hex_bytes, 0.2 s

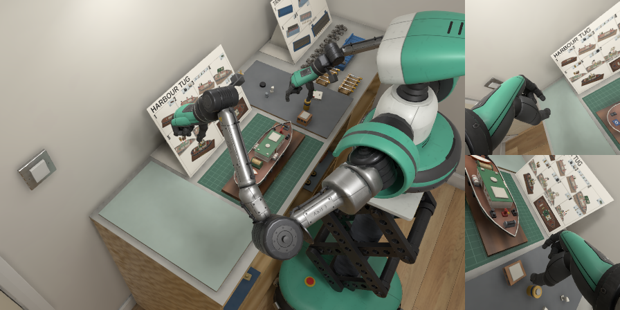R 253 1047 1142, 0 100 0, -100 0 -4, 42, tips 15 7 125, 15 86 125, 6 44 74, -10 41 65, -21 39 59. L -104 790 719, 1 100 0, 84 -1 -54, 9, tips 15 -30 124, 15 -64 125, 6 -43 74, -10 -40 66, -22 -39 59. Base. Camera 1155, 0 77 64, 100 0 0

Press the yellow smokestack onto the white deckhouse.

6B167F8927F88116CC902800800800800800800800800800800800800800800800800800800800800800E6D800800800800800800800800800800800800800800800800800800
